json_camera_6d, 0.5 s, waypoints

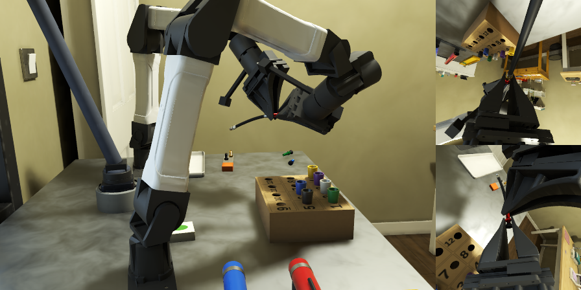R 140 -71 890, -21 28 94, 39 -85 35, 13. L 124 -69 915, 48 80 -35, 75 -18 63, 11. Camera 340, -3 -97 -24
{"right": {"position": [0.140, -0.071, 0.890], "rotation": [-0.898, -0.434, -0.069, 0.387, -0.855, 0.347], "gripper": 0.013}, "left": {"position": [0.124, -0.069, 0.915], "rotation": [-0.447, 0.567, 0.692, 0.754, -0.177, 0.632], "gripper": 0.011}}

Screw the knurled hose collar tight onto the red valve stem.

{"right": {"position": [0.140, -0.071, 0.890], "rotation": [-0.901, -0.427, -0.071, 0.380, -0.858, 0.345], "gripper": 0.002}, "left": {"position": [0.123, -0.068, 0.914], "rotation": [-0.167, 0.204, 0.965, 0.312, -0.917, 0.248], "gripper": 0.008}}
